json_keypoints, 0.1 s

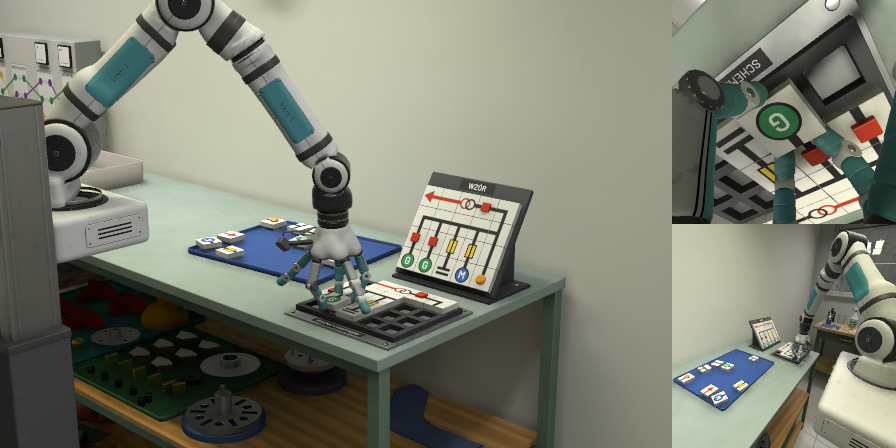R 426 -343 904, 3 0 -100, 100 0 3, 50, tips 0 -33 147, 115 -38 127, 19 26 146, -19 27 146, -116 -38 125. Base. Camera -882 -1652 1574, 68 68 -27, 70 -71 -1
{"arm": {"points": [421.7, -343.2, 1023.8, 391.0, -342.7, 902.7, 460.6, -342.7, 905.1], "thumb": [0.0, -33.1, 147.1], "index": [114.6, -37.7, 127.1], "middle": [19.3, 26.3, 146.4], "ring": [-18.6, 26.8, 146.1], "little": [-116.5, -38.0, 125.3]}, "base": [0.0, 0.0, 0.000]}

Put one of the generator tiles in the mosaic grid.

{"arm": {"points": [421.8, -343.1, 1022.2, 398.8, -342.6, 901.3, 453.5, -342.5, 903.3], "thumb": [0.0, -28.5, 145.7], "index": [117.9, -38.3, 123.2], "middle": [18.1, 23.7, 145.8], "ring": [-17.8, 23.9, 145.4], "little": [-116.9, -38.0, 125.0]}, "base": [-0.1, 0.1, 0.000]}
